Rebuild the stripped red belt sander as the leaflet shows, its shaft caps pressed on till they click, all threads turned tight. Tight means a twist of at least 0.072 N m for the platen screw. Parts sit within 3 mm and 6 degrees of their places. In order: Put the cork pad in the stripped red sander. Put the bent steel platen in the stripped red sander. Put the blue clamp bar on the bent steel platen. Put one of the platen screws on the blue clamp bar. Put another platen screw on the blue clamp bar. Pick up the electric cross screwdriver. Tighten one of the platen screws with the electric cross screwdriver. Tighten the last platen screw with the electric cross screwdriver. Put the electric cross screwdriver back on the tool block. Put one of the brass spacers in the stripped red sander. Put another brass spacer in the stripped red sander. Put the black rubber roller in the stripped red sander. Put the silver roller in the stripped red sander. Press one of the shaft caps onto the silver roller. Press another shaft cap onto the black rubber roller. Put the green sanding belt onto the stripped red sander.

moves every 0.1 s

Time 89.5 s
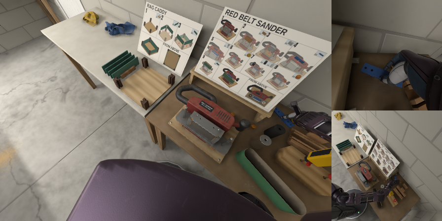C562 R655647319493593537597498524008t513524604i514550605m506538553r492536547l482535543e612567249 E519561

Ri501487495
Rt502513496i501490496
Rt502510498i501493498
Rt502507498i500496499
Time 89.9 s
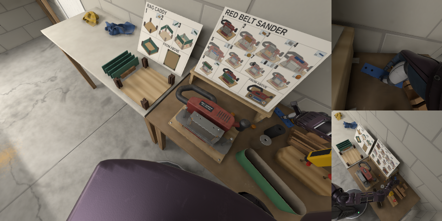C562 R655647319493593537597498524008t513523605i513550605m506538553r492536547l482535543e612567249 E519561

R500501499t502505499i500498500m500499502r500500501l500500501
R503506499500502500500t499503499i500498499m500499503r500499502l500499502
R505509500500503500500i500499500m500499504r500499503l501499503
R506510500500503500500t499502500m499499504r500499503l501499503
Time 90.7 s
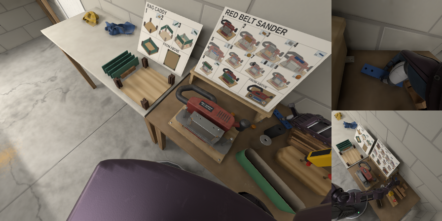C562 R659654319494593537598498520008t513524604i513552605m505536558r492535551l482533547e609572254 E519561

R499503499t500506499i500495499m500501499
Rt500505499
hold
Rt501504499i501496499
Rt501503499i501497499m500500501
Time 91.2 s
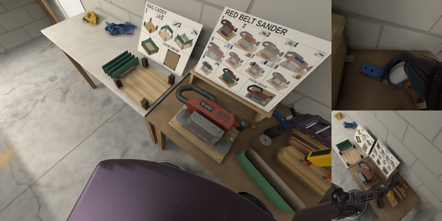C562 R659654319494593537598498520008t512524604i513552605m505537557r492535551l482533547e608573254 E519561

Rt500502500i500499500
Rt500495502i499509502
Rt500484502i499522502m500500502r500500501
Rt500472500i499526500r500499502l500500501
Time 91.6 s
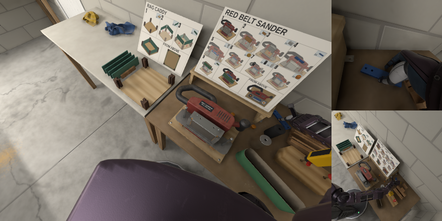C562 R659654319494593537598498520025t513515606i512567608m505537559r492535552l482533547e609573254 E519561

Rt500471497i500524497m500500502r500499503l500499502
Ri500518496m500500503l500499502
Rt500490498r500500502l500499502
Rt500496499
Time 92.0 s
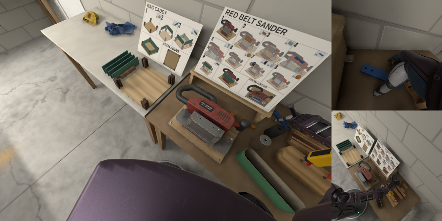C562 R659654319494593537598498520060t512490603i512589604m505537562r492534555l482532549e608573254 E519561

Rl500500501
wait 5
R498499499t500505501i500494501
R498499499500499500500t500511499i500486495
R498499499499498500500t500515493i500484490
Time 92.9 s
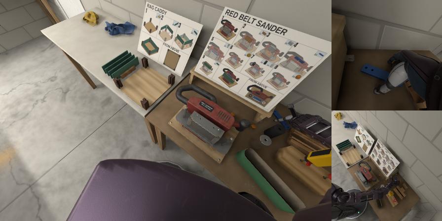C562 R659654319494593537598498520047t512498604i512577603m505537562r492534555l482532550e609573254 E519561

R499499499t500514487i501487487
R498499499499498500500t500510488i501490491
R498499498499498500500t500509493i500497497
Rt500503497i500497499
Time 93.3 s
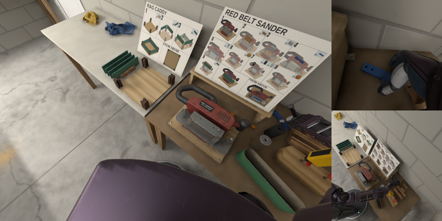C562 R659654319493593535597499523027t513512591i513567592m505537562r492534555l482532550e609573254 E519561

R499499499499499500500t500503499
R498499499498498500500t501504499i501495499e500502499
Rt500502500i500499500e501504497
R499499498499499500500t501504500i501495499r500500499l500501500
